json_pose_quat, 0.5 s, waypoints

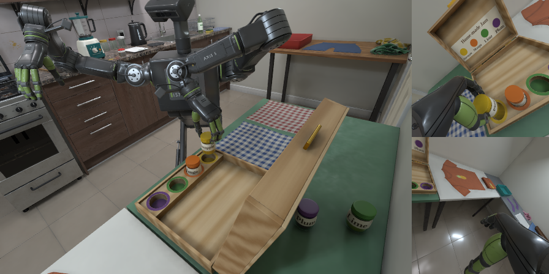R 341 -404 296, 0 0 -100, 100 0 0, 96, tips 15 -12 123, 21 106 124, 4 106 125, -13 107 122, -28 104 102. L 397 97 121, 0 0 -100, -60 -80 0, 39, tips 15 -19 124, 24 -72 125, 6 -73 125, -10 -42 56, -22 -41 51. Base. Camera 964 151 505, -82 -9 -56, -5 100 -8
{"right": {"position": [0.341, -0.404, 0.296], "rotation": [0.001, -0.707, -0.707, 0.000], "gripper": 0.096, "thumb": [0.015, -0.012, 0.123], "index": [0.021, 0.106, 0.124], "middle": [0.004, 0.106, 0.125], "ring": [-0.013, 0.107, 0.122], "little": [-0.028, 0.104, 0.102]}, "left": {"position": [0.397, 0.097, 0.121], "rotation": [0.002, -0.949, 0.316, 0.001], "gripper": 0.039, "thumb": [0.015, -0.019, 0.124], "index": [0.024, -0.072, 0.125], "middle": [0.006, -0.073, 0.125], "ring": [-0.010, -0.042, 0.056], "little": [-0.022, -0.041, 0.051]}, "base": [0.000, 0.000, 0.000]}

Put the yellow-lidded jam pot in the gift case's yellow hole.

{"right": {"position": [0.341, -0.403, 0.296]}, "left": {"position": [0.397, 0.095, 0.110], "rotation": [-0.004, -0.949, 0.315, 0.000], "gripper": 0.024, "thumb": [0.017, -0.048, 0.116], "index": [0.022, -0.058, 0.121], "middle": [0.006, -0.058, 0.120], "ring": [-0.010, -0.042, 0.057], "little": [-0.021, -0.041, 0.052]}}
